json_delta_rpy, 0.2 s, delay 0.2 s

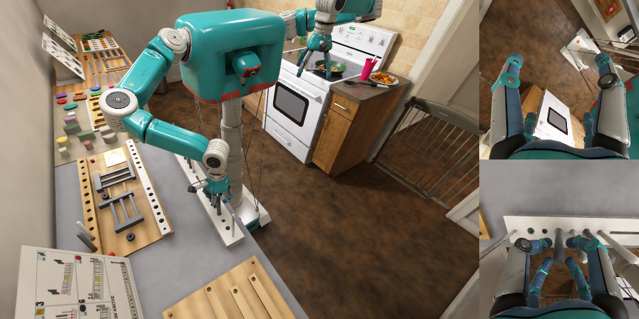R 436 -334 123, -1 -2 -100, -69 73 -1, 33, tips 0 -23 123, 23 0 123, 0 23 123, -23 0 123. L 330 151 445, 0 0 -100, 0 -100 0, 126, tips 0 73 123, 73 0 123, 0 -73 123, -73 0 123. Base. Camera 858 -546 764, -59 42 -69, 56 83 3

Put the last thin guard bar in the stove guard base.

{"right": {"position": {"x": -5.0, "y": -13.3, "z": 27.4}, "grip": 0.27}}
